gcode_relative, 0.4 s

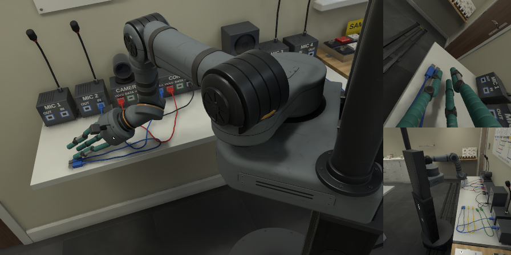R 665 81 796, 81 38 -45, 40 20 89, 27. Base. Camera 0 520 1389, 38 -68 -63, -91 -40 -11

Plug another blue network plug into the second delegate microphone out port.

G91 G1 X11.5 Y4.9 Z-3.2 A0.0 B0.0 C0.0 S26.8
